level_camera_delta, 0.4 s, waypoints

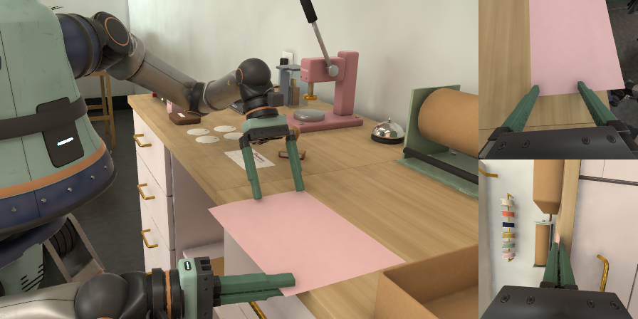R 62 357 494, 98 3 21, -3 100 0, 2. L 77 344 772, 21 86 -47, -91 0 -41, 80. Camera 1239, 0 35 94, 100 -1 0

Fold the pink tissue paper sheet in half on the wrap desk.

R500484501485500493498 L498507500502501501501
